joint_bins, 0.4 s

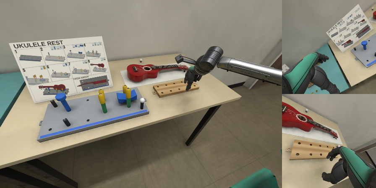R joints 90 86 -87 113 -126 71 -111, 492 -436 113, -1 0 -100, 82 -57 -1, 47, tips 15 16 124, 24 78 125, 7 78 125, -10 40 66, -21 39 60. L joints 4 90 35 109 89 -85 19, 444 418 327, 0 0 -100, -100 0 0, 96, tips 15 12 123, 21 -106 124, 4 -106 125, -13 -107 122, -28 -104 102. Torso joints 239. Base. Head -20 36. Camera 135 -31 474, 68 -27 -68, -34 -94 4

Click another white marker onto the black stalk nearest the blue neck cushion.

128 131 128 130 128 127 128 125 128 128 128 128 128 128 128 128 128 128 128 128 128 128 128 130 125 130 131 126 124 129 255 128 128 128 128 128 128 128 128 128 128 128 128 128 128 128 128 172 141 128 128 128
